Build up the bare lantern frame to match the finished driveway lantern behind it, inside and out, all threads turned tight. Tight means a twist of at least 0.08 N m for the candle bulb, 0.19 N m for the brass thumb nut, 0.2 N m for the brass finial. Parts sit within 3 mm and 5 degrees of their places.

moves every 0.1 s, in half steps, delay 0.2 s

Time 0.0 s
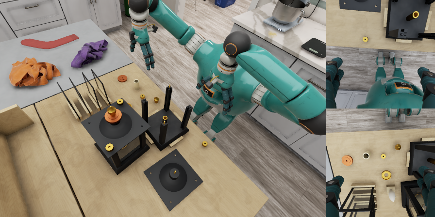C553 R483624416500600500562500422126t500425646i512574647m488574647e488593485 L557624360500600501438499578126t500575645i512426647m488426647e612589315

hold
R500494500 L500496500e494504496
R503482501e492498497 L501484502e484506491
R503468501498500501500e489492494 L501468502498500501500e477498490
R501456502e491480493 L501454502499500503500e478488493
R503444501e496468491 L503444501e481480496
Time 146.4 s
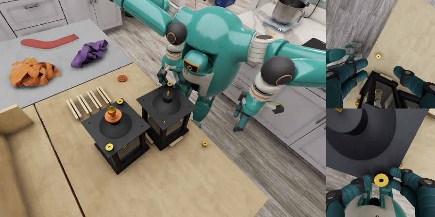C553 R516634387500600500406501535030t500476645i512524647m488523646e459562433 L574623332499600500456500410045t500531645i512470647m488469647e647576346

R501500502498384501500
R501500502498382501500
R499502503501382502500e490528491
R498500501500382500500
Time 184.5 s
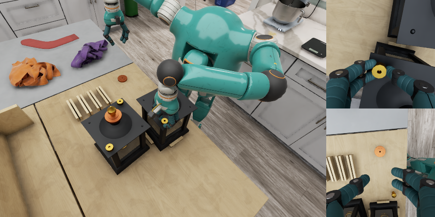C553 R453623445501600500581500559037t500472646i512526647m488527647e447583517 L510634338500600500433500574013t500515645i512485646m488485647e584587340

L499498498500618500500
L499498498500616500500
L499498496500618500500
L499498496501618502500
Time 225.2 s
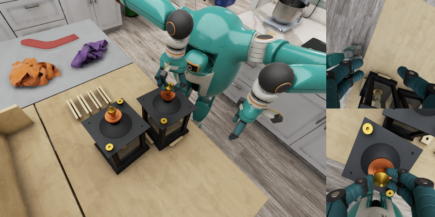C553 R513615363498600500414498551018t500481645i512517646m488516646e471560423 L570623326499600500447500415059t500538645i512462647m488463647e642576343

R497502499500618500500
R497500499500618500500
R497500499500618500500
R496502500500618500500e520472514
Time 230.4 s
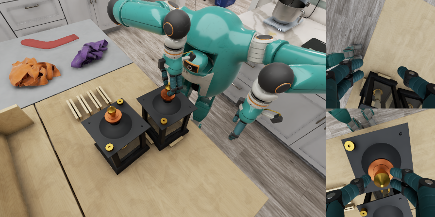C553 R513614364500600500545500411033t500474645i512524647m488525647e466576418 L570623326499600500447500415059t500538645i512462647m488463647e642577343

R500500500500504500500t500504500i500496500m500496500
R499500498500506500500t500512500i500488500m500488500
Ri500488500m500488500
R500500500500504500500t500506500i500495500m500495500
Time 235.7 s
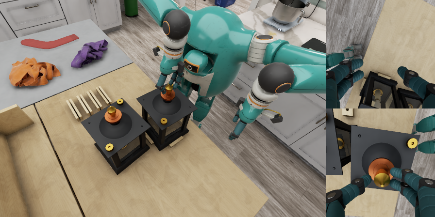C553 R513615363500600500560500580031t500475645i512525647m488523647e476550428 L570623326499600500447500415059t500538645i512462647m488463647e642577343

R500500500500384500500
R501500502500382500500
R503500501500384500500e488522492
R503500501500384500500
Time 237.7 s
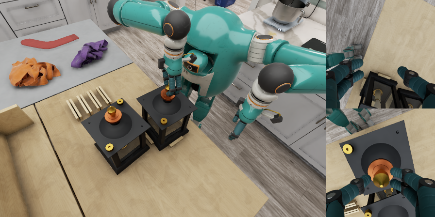C553 R513615363500600500540500408033t500474645i512525647m488524647e466576417 L570623326499600500447500415059t500538645i512462647m488463647e642577343

hold
hold
R500500500500502500500t500504500i500495500m500496500
R500502500500504500500t500512500i500487500m500488500
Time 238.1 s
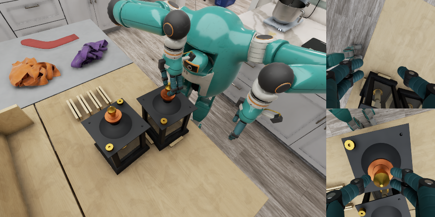C553 R513615363500600500546500411033t500474645i512525647m488524647e466576417 L570623326499600500447500415059t500538645i512462647m488463647e642577343

R500502500500506500500m500488500
R500500500500506500500t500506500i500495500m500495500
R500500500500504500500t500508496i500494497m500494497
R500502500500508500500t500519490i500486493m500486493
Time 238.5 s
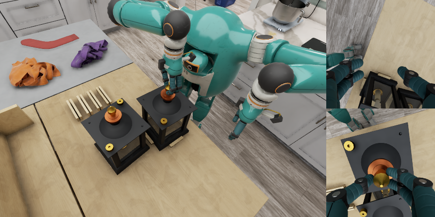C553 R513615363500600500543500410020t500481646i512518648m488518648e466576417 L570623326499600500447500415059t500538645i512462647m488463647e642577343

R500500500500530500500t500526486i500480490m500480490
R500498500500556500500t500525487i500481491m500481491e502484506
R502498499500584500500t500526487i500479491m500480492
R502498499500606500500
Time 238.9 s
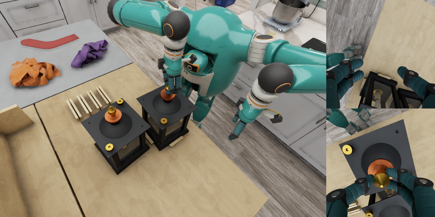C553 R513615363500600500528500404018t500482645i512517646m488517646e466576418 L570623326499600500447500415059t500538645i512462647m488463647e642577343

R502498499500614500500
R502498499500618500500e506472510
R502498499500618500500
R501498497500616500500
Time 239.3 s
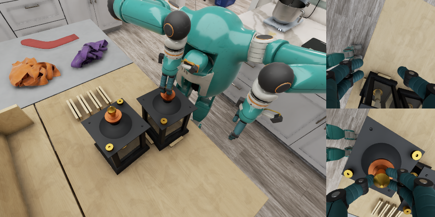C553 R513615363500600500453500412017t500482645i512517646m488517646e466572419 L570623326499600500447500415059t500538645i512462647m488463647e642577343

R499498498500616500500
R499498498500616500500e510472509
R499498498500616500500
R499498498500616500500
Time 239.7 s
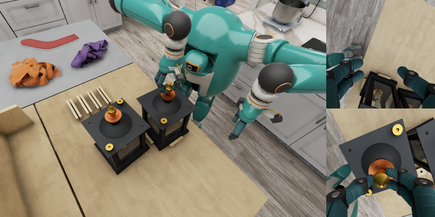C553 R513615363500600500402500479017t500482645i512517646m488517646e467567421 L570623326499600500447500415059t500538645i512462647m488463647e642577343

R499498498500618500500
R497498499500618500500e513472512
R497498499500618500500
R497498499500618500500
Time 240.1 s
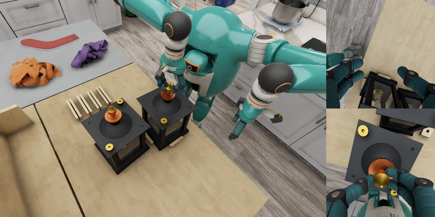C553 R513615363500600500421500561017t500482645i512517646m488517646e470562423 L570623326499600500447500415059t500538645i512462647m488463647e642577343

R497498499500618500500
R497498499500616500500e518470513
R498498501500616500500
R498496501500616500500
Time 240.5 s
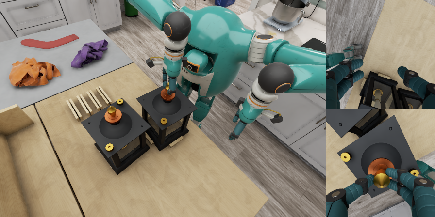C553 R513615363500600500496500600017t500482645i512517646m488517646e473556425 L570623326499600500447500415059t500538645i512462647m488463647e642576343

R498496501500618500500
R498498501500618500500e525468516
R498496501498616501500
R498496501500618500500
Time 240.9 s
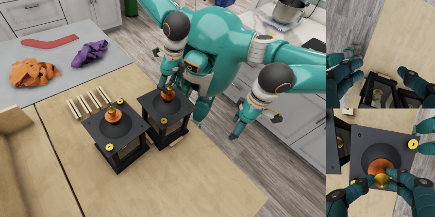C553 R513615363501600501574499567017t500482645i512517646m488517646e477550427 L570623326499600500447500415059t500538645i512462647m488463647e642577343

R498496501500618500500
R498496501500614500500
R498496501498596501500
R498496501500570500500e531480509
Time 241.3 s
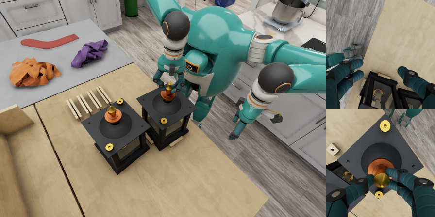C553 R513615363501600500599500487017t500482645i512517646m488517646e483544430 L570623326499600500447500415059t500538645i512462647m488463647e642577343

R499496498500540500500
hold
R497496499
hold
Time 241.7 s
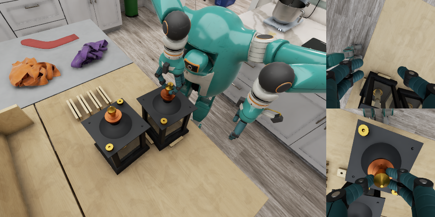C553 R513615363500600500584500445017t500482645i512517646m488517646e489540431 L570623326499600500447500415059t500538645i512462647m488463647e642576344

Rt500520491i500484494m500484494
R497496499500496500500t500507497i500494498m500494498
Rt500499500i500501500m500501500
R497496499501494502500t500498500i500502500m500502500
R499496498501490502500t500497500i500503500m500503500
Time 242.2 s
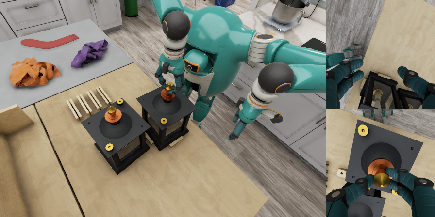C553 R513615363501600500584499446018t500482645i512517647m488517647e489540432 L570623326499600500447500415059t500538645i512462647m488463647e642576343

R500500500500468500500t500496500i500503500m500504500
R500502500500444500500t500495500i500505499m500505500
R498502501500416500500i500504500
R500500500500394500500
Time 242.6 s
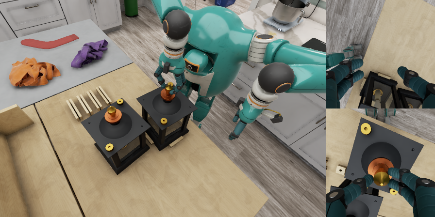C553 R513615363500600500590500456025t500478645i512521647m488521647e488541431 L570623326499600500447500415059t500538645i512462647m488463647e642576343

R501500497500384500500
R501500497501382502500
R502500499501382502500
R502500499500384500500
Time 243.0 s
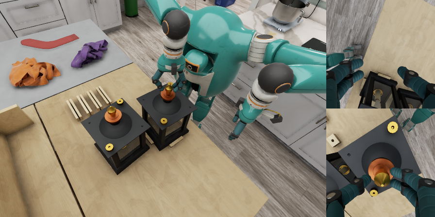C553 R513615363500600500596500526033t500475645i512525647m488524647e481546429 L570623326499600500447500415059t500538645i512462647m488463647e642576343

R500500500500384500500
R500500500500382500500e481524490
R503500501500382500500
R504500500500382500500
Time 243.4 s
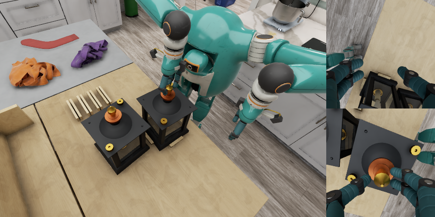C553 R513615363500600500542500591033t500475645i512525647m488524647e475552427 L570623326499600500447500415059t500538645i512462647m488463647e642576343

R503500501500384500500
R500502500500384500500
R501502502500382500500e488522492
R503500501500384500500
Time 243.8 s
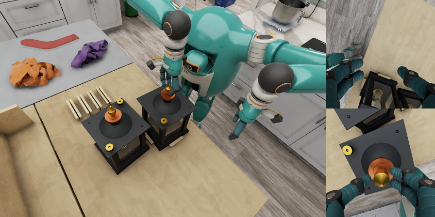C553 R513615363500600500457500590033t500475645i512525647m488524647e471558424 L570623326499600500447500415059t500538645i512462647m488463647e642577343

R503498501500382500500
R501500502500382500500
R500500500500384500500
R501500502500384500500e493520492
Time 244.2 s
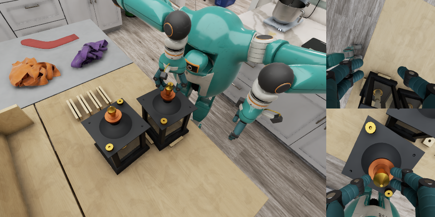C553 R513615363501600500403500524033t500475645i512525647m488524647e469564422 L570623326499600500447500415059t500538645i512462647m488463647e642577343

R501502502500382500500
R498500501498382501500
R498500501500382500500
R498500501500382500500e496518495
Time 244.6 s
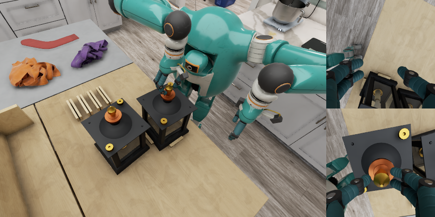C553 R513615363500600500419500442033t500475645i512525647m488524647e467569420 L570623326499600500447500415059t500538645i512462647m488463647e642577343

R500500500500384500500
R500500500500386500500
R498502501500404500500
R500500500500428500500
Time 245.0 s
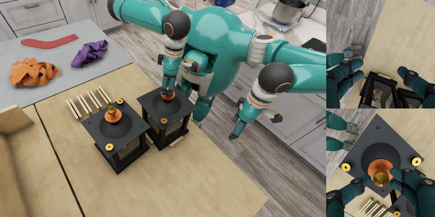C553 R513615363500600500493500400033t500475645i512525647m488524647e466573419 L570623326499600500447500415059t500538645i512462647m488463647e642577343

R500500500500460500500
hold
hold
hold
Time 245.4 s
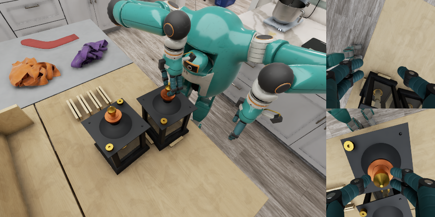C553 R513615363500600500545500411033t500475645i512525647m488524647e466576417 L570623326499600500447500415059t500538645i512462647m488463647e642577343

R500500500500502500500t500507501i500491500m500491500
R500500500500504500500t500511501i500487500m500487500
R500500500500506500500t500512500i500487500m500487500
R500500500500506500500t500505498i500496498m500496498
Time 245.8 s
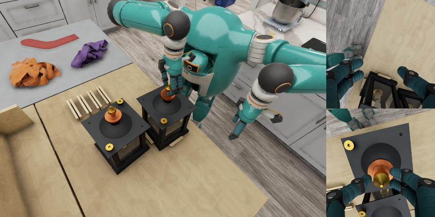C553 R513615363500600500545500411027t500477646i512521647m488521647e465577417 L570623326499600500447500415059t500538645i512462647m488463647e642577343

R500502500500504500500t500514493i500490495m500489495
R500502500500508500500t500524487i500483491m500482491
R500500500500530500500t500526486i500481491m500480491
R500498500500556500500t500527486i500479491m500478490e502484506
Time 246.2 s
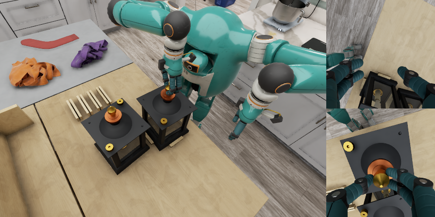C553 R513615363500600500542500409019t500481646i512517647m488517647e466576417 L570623326499600500447500415059t500538645i512462647m488463647e642577343

R500498500500584500500m500479491
R500498500500606500500
R500498500500616500500
R502498499500616500500e507474508
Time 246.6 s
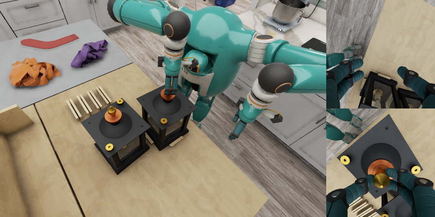C553 R513615363500600500494500400017t500482645i512516646m488517646e466574418 L570623326499600500447500415059t500538645i512462647m488463647e642577343

R500498500500616500500
R499498498500618500500
R499498498502618499500
R499498498500618500500e510472509
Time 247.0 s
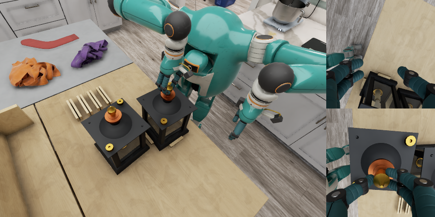C553 R513615363500600500420500440017t500482645i512516646m488517646e467569420 L570623326499600500447500415059t500538645i512462647m488463647e642577343

R499498498500618500500
R499498498500618500500
R497498499500616500500
R497498499500616500500e513470512
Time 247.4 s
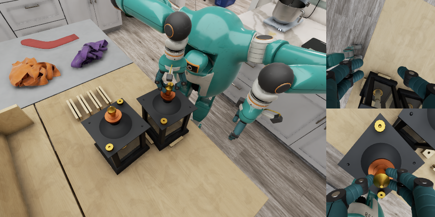C553 R513615363500600500403500523017t500482645i512516646m488517646e468564422 L570623326499600500447500415059t500538645i512462647m488463647e642577343

R497498499500616500500
R497496499500618500500
R497498499500618500500
R497498499498618501500e518470513
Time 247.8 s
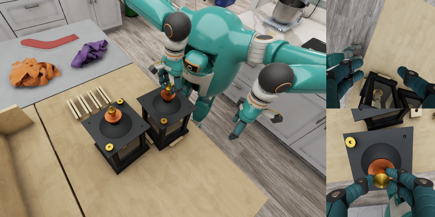C553 R513616363500600501454500589017t500482645i512516646m488517646e471559424 L570623326499600500447500415059t500538645i512462647m488463647e642577343

R498496501498618501500
R498496501500616500500
R498496501500618500500
R498496501500616500500e526470512
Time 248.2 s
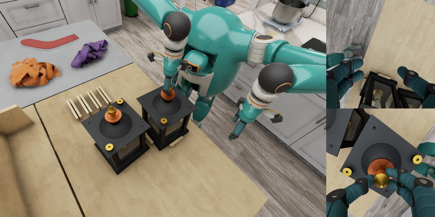C553 R513616363500600500539500592017t500482645i512516646m488517646e474553426 L570623326499600500447500415059t500538645i512462647m488463647e642577343

R498496501498616501500
R498496501498618501500
R498496501500618500500
R498496501500614500500e535470512
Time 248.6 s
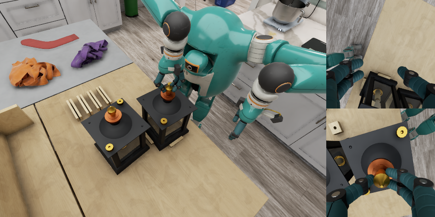C553 R513616363500600500595500530017t500482645i512517646m488517646e479547428 L570623326499600500447500415059t500538645i512462647m488463647e642577343

R498496501500596500500
R497496499498570501500
R497496499500540500500
hold
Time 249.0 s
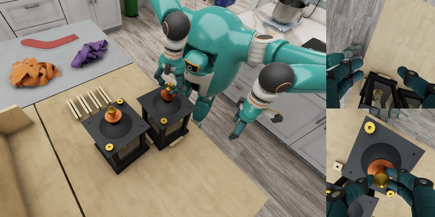C553 R513616363501600500590500456017t500482645i512517646m488517646e486542431 L570623326499600500447500415059t500538645i512462647m488463647e642576343

hold
Rt500520491i500484494m500483493
R497496499498496501500t500507497i500494498m500494498
R497496499498494501500t500499500i500501500m500501500
R497496499501488502500t500498500i500502500m500502500
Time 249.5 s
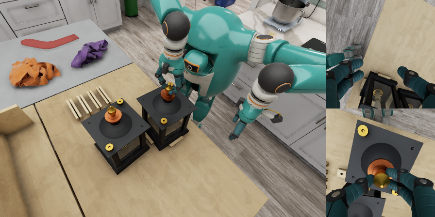C553 R513616363501600501584500445018t500482645i512517646m488517646e487541431 L570623326499600500447500415059t500538645i512462647m488463647e642577343

R497496499501468502500t500497500i500503500m500503500
R499500498500444500500t500496500i500503500m500503500
R500502500500416500500t500495500i500504499m500505500
R500502500500394500500i500504499
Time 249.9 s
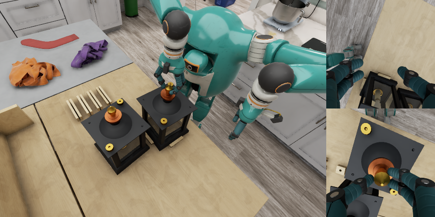C553 R513615363500600500590500455023t500479645i512520647m488520647e486541431 L570623326499600500447500415059t500538645i512462647m488463647e642577343

R500500500501386502500i500503500
R502500499501384502500i500501500e476526488
R502500499500384500500
R502500499502382499500
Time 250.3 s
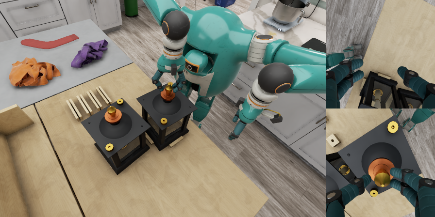C553 R512615363500600500597500526032t500475645i512524646m488524647e480547429 L570623326499600500447500415059t500538645i512462647m488463647e642577343

R500502500500382500500
R502500499500384500500e483524489
R502500499500384500500
R502500499500384500500
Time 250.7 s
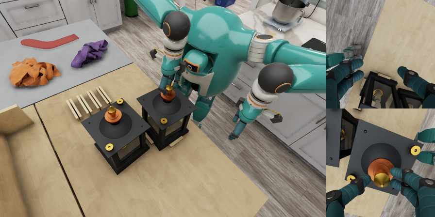C553 R513615363500600500542500591033t500475645i512525646m488524647e474553426 L570623326499600500447500415059t500538645i512462647m488463647e642577343

R502500499500384500500
R501500502500384500500e490520491
R501500502500384500500
R503500501498382501500
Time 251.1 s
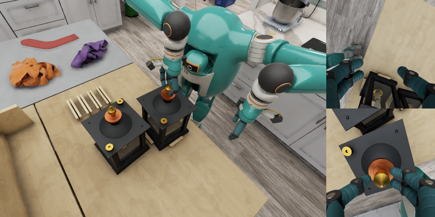C553 R513615363500600500459500591033t500475645i512525646m488525647e471559424 L570623326499600500447500415059t500538645i512462647m488463647e642577343

R503502501500384500500
R501500502500382500500
R501500502500382500500e493520492
R501500502500384500500
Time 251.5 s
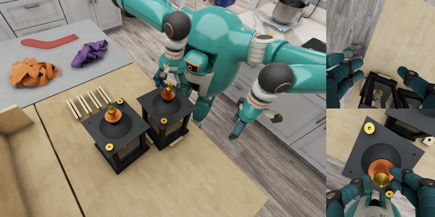C553 R513615363500600500404500527033t500475645i512525646m488525647e469564422 L570623326499600500447500415059t500538645i512462647m488463647e642577343

R501500502500384500500
R498500501500384500500
R498500501500384500500
R498500501500388500500e496516495
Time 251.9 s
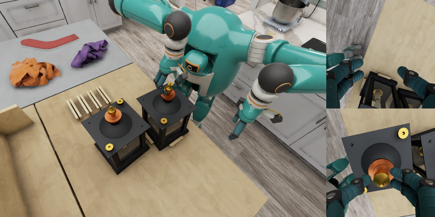C553 R513615363500600500417500444033t500475645i512525646m488525647e467569420 L570623326499600500447500415059t500538645i512462647m488463647e642577343

R500500500500406500500
R501500502500428500500
R500502500500460500500
hold
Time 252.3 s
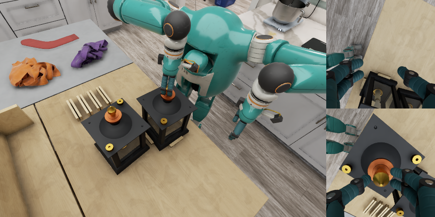C553 R513615363500600500483500402033t500475645i512525646m488525647e466573419 L570623326499600500447500415059t500538645i512462647m488463647e642577343

hold
hold
R501500502500502500500t500508500i500492500m500491500
R501500502500504500500t500511500i500489500m500487500
R500500500500506500500t500511500i500488500m500487500
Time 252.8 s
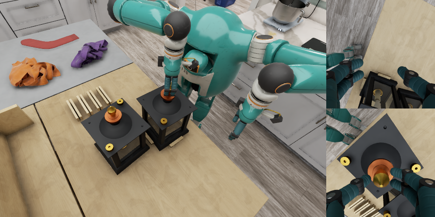C553 R513615363500600500500500400033t500475645i512525646m488525647e466574418 L570623326499600500447500415059t500538645i512462647m488463647e642577343

Rt500501500i500500499m500498499
R500500500500504500500t500510495i500494496m500492495
R500502500500508500500t500521489i500486493m500484492
R500500500500530500500t500525486i500481492m500480490
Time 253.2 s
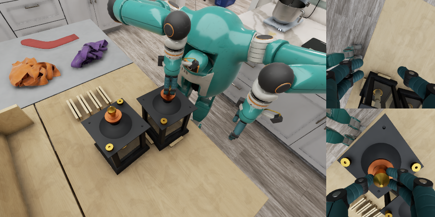C553 R513615363500600500497500400020t500480646i512518647m488518648e466574418 L570623326499600500447500415059t500538645i512462647m488463647e642577343

R502498499500554500500i500483493
R502498499500582500500t500525488i500481493m500479491
R502498499500602500500e504476509
R501498497500612500500
